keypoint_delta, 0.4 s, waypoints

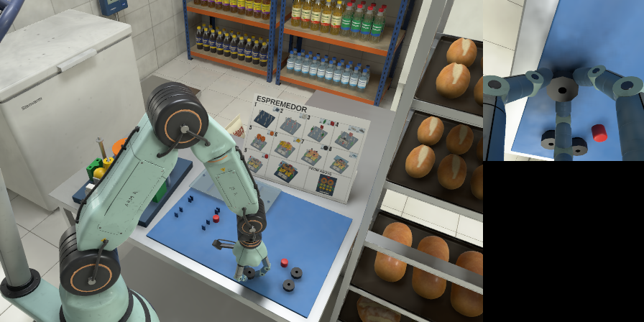R 28 990 641, 0 100 0, 61 0 79, 26, tips 0 -21 145, 17 10 146, -19 11 146. Base. Camera 1022, 0 66 75, 100 -1 0

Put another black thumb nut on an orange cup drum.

R482464534523501506477501495t500521489i474485483m528484482
